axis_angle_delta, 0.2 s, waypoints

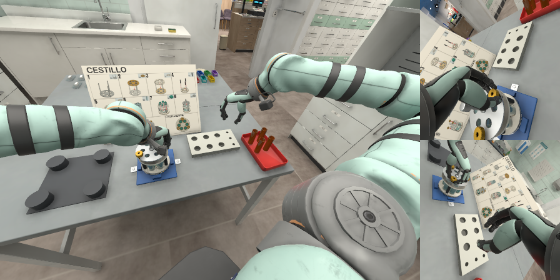R 397 -370 203, 1 0 -100, 94 34 0, 28, tips 13 19 104, 20 60 105, 5 59 105. L 467 -150 115, 0 1 -100, -62 78 1, 15, tips 14 -26 104, 20 -53 105, 6 -54 105. Base. Camera 139 -54 498, 52 -47 -71, -60 -80 9

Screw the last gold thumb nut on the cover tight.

right position: 0.0 -0.1 0.0; rotation: 0.27 0.89 -0.37 0.1; gripper: 2.8; thumb: 0.0 0.0 0.0; index: 0.0 -0.1 0.0; middle: 0.0 0.0 0.0
left position: 0.1 0.0 0.0; rotation: -0.02 0.00 -1.00 25.6; gripper: 0.1; thumb: -0.1 -0.9 -0.2; index: -0.1 0.3 -0.1; middle: 0.0 0.4 -0.2
base: 0.0 0.0 0.0
